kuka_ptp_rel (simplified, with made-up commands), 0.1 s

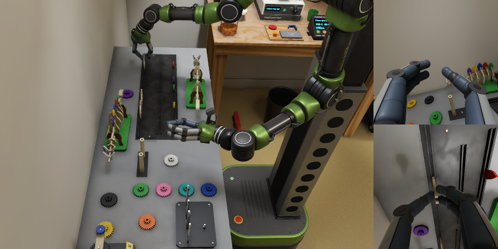R joints 16 27 54 12 -48 159, 651 -368 937, -9 0 -100, -100 1 9, 1, tips 0 -9 145, 12 9 147, -12 10 146. L joints 32 -17 100 85 -72 -25, 526 279 1128, 99 -5 12, -1 -94 -34, 22, tips 0 20 145, 12 -19 147, -12 -19 147. Torso joints 830. Base. Camera 546 1059 1945, -6 -69 -72, -100 4 5

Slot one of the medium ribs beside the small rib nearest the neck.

R: PTP_REL {A1 0.03, A2 -0.11, A3 0.23, A4 0.00, A5 -0.13, A6 0.00}
R: GRIP(0.6)
R: SET_thumb({thumb_x 0.0, thumb_y 2.5, thumb_z -1.6})
R: SET_index({index_x 0.0, index_y -1.8, index_z -1.1})
R: SET_middle({middle_x 0.0, middle_y -2.5, middle_z -1.4})
L: GRIP(21.8)
